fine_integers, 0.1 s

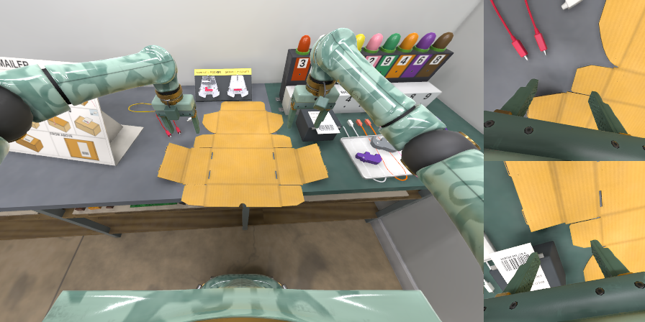R 593 -202 100, -1 1 -100, -1 100 1, 80. L 602 199 67, 0 -1 -100, -1 -100 1, 80. Base. Head 0 54. Camera 179 0 469, 58 0 -81, 0 -100 0
59310,-20226,9984,204,-31307,-145,8000,60219,19859,6713,31327,-188,-25,8000,0,0,0,-11,9496

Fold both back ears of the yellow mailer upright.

59426,-20166,10025,205,-31361,-139,8000,60320,19816,6677,31321,-183,65,8000,14,3,-4,-14,9495
